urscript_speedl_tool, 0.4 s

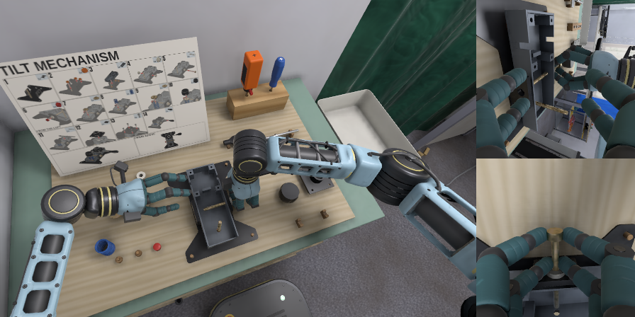R 76 644 233, 3 100 -7, 33 -7 -94, 12, tips 19 -15 130, 19 14 130, -19 9 131, -19 -10 131. L -82 576 213, 85 42 31, 40 -91 14, 59, tips 19 38 131, 19 -38 131, -19 -38 131, -19 38 131. Base. Camera 692, 9 87 48, 99 -11 0

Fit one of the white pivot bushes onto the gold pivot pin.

speedl(in_tool([0.005, 0.002, 0.001, 0.00, 0.00, 0.00]), a=5) # right
rq_move(221) # right
set_thumb([0.000, -0.029, 0.009]) # right
set_index([0.000, 0.042, 0.015]) # right
set_middle([0.000, 0.041, 0.017]) # right
set_ring([0.000, -0.047, 0.020]) # right
speedl(in_tool([0.000, 0.000, 0.000, 0.00, 0.00, 0.00]), a=5) # left
rq_move(119) # left
set_thumb([0.000, 0.000, 0.000]) # left
set_index([0.000, 0.000, 0.000]) # left
set_middle([0.000, 0.000, 0.000]) # left
set_ring([0.000, 0.000, 0.000]) # left
set_base([0.000, 0.000, 0.000])
